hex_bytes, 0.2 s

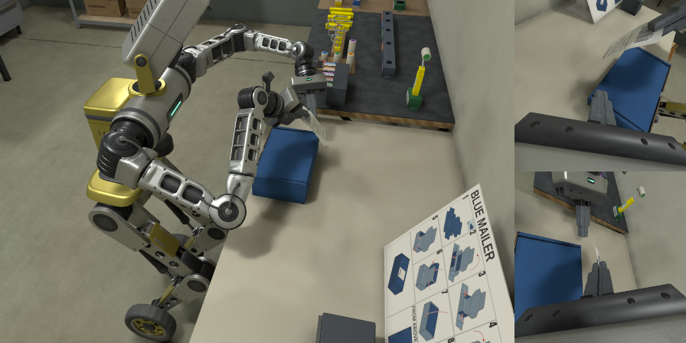R 127 663 991, 69 54 48, 66 -75 -10, 0. L 170 734 1102, 15 66 -73, -98 3 -17, 0. Base. Camera 1658, -1 66 75, 100 1 0

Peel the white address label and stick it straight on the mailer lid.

81B80181881C7FD801FFB800800800800800800FFF800800800
